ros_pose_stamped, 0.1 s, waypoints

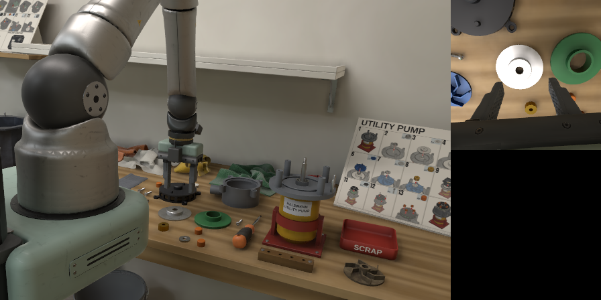R 463 105 86, -1 -1 -100, 21 -98 1, 62. Base. Camera -325 -480 448, 84 48 -25, 51 -86 7
pose: {position: {x: 0.4632, y: 0.1049, z: 0.0864}, orientation: {x: 0.995, y: 0.103, z: -0.005, w: 0.004}}
gripper: {position: 0.0616}
base: {forward: 0.0000, left: 0.0000, turn_left: 0.000}

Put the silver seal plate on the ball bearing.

pose: {position: {x: 0.4606, y: 0.1173, z: 0.0564}, orientation: {x: 0.991, y: 0.133, z: -0.001, w: 0.002}}
base: {forward: 0.0001, left: -0.0002, turn_left: 0.000}
